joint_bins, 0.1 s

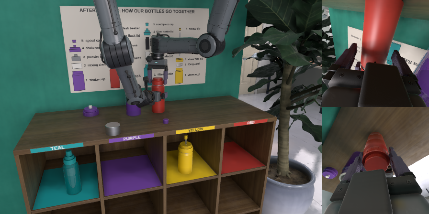R joints 11 -3 -34 83 46 -96 23, 444 -68 1072, 0 1 -100, -57 -82 0, 77. L joints -8 -9 -13 56 -22 25 155, 430 -59 1007, 82 -56 -14, 56 83 1, 94. Torso joints 767. Base. Camera -792 275 1354, 91 -26 -32, -28 -96 0

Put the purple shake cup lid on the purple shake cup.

128 128 128 128 128 128 128 209 116 135 126 145 129 120 126 255 128 128 128 128
